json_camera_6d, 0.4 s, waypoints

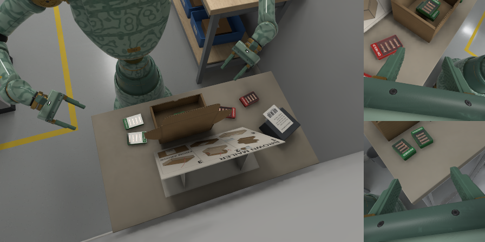R -411 -17 872, 77 40 50, -21 89 -40, 84. L 206 -210 954, -62 70 35, -67 -71 22, 64. Base. Camera 946, 6 -36 -93
{"right": {"position": [-0.411, -0.017, 0.872], "rotation": [0.609, -0.203, -0.767, -0.207, 0.893, -0.401], "gripper": 0.084}, "left": {"position": [0.206, -0.210, 0.954], "rotation": [-0.396, 0.099, -0.913, -0.675, -0.706, 0.216], "gripper": 0.064}, "base": [0.000, 0.000, 0.000]}

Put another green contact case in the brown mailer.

{"right": {"position": [-0.318, 0.021, 0.886], "rotation": [0.675, -0.265, -0.689, -0.034, 0.921, -0.387], "gripper": 0.076}, "left": {"position": [0.206, -0.210, 0.954], "rotation": [-0.398, 0.096, -0.912, -0.671, -0.709, 0.218], "gripper": 0.064}, "base": [0.000, 0.000, 0.000]}
